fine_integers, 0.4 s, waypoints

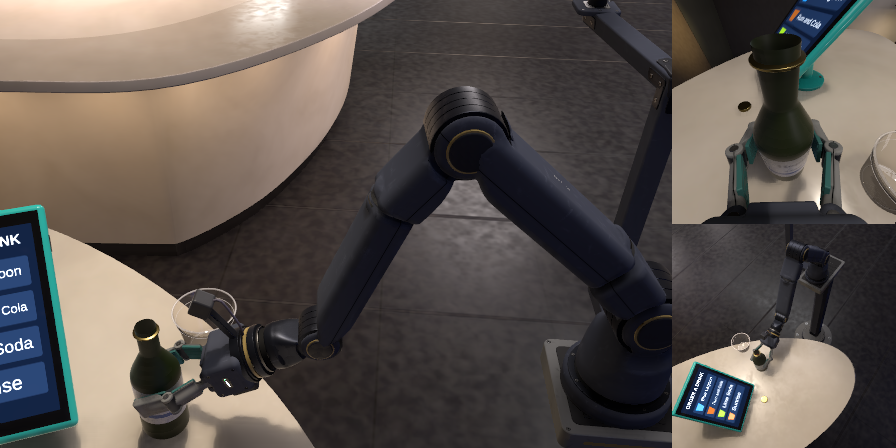R 689 61 1000, 92 10 -39, 11 -99 -1, 59. Camera 416 588 1656, 7 -80 -59, -100 -9 1
68878,6074,99959,-25610,-1342,-17016,5879

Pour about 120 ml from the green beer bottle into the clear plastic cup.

68924,5575,102459,-25484,-247,-16735,4520
